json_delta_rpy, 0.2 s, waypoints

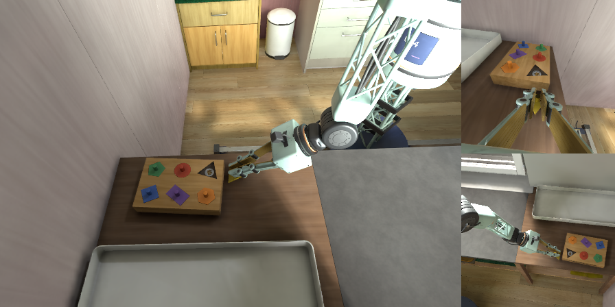R 980 -36 40, 60 -49 -63, -63 -78 0, 13. Base. Camera 1230 319 775, -31 -47 -83, -80 60 -4

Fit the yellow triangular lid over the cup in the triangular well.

{"arm": {"position": {"x": 1.0, "y": 0.0, "z": 15.3}, "rotation": {"roll": 0.0, "pitch": 0.2, "yaw": -1.5}, "grip": 0.04}, "base": {"forward": -0.1, "left": 0.0, "turn_left": 0.0}}
